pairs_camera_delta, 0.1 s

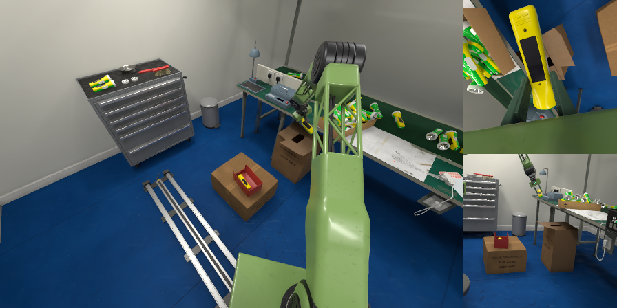R 499 -220 1215, 42 38 82, -80 58 14, 35. Base. Camera 1597, 0 -69 -73

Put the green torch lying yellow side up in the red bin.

position x=-38 y=+38 z=+18 rotation rx=-2.0 ry=-2.5 rz=+1.0 grip=-11 | base forward=+0 left=+0 turn_left=+0.0
